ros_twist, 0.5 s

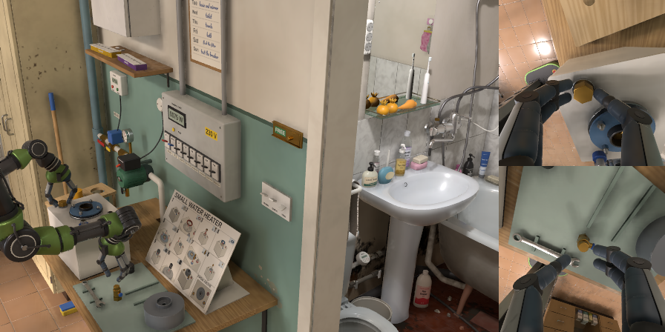R 456 -208 109, 0 0 -100, 37 -93 0, 32, tips 0 -25 146, 12 24 146, -12 24 147. L 514 204 223, -1 0 -100, 89 -45 -1, 30, tips 0 26 145, 12 -21 146, -12 -22 146. Base. Camera -408 -1610 1207, 68 62 -40, 67 -74 1

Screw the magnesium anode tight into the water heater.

right_twist: {linear: {x: 0.000, y: -0.001, z: 0.000}, angular: {x: 0.00, y: 0.00, z: 0.00}}
right_gripper: {position: 0.032}
right_thumb: {thumb_x: 0.000, thumb_y: 0.000, thumb_z: 0.000}
right_index: {index_x: 0.000, index_y: 0.000, index_z: 0.000}
right_middle: {middle_x: 0.000, middle_y: 0.000, middle_z: 0.000}
left_twist: {linear: {x: 0.001, y: 0.000, z: -0.001}, angular: {x: 0.00, y: 0.00, z: -0.34}}
left_gripper: {position: 0.007}
left_thumb: {thumb_x: 0.000, thumb_y: -0.022, thumb_z: -0.005}
left_index: {index_x: 0.000, index_y: 0.013, index_z: -0.002}
left_middle: {middle_x: 0.000, middle_y: 0.015, middle_z: -0.004}
cmd_vel: {linear: {x: 0.000, y: 0.000}, angular: {z: 0.000}}
